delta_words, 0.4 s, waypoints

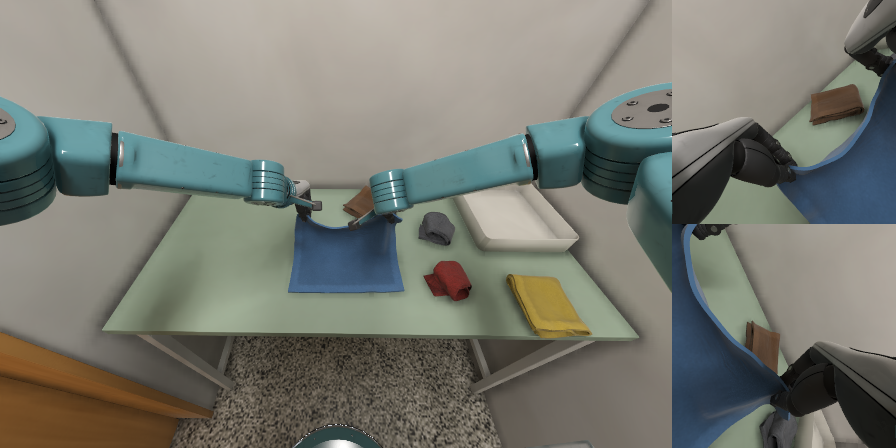R 141 439 449, 37 92 10, -11 -7 99, 0, tips 15 39 124, 22 49 125, 5 47 125. L -78 433 448, 9 99 6, -10 7 -99, 0, tips 12 -42 125, 21 -49 125, 2 -51 126. Base. Head -5 46. Camera 1365, 0 72 69, 100 0 0

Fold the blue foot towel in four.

R down 9 away 6 tipaway 2t505532484i497479488m500489494 L left 1 down 9 away 6 tipaway 2t507465482i497520489m504511493 B500500500
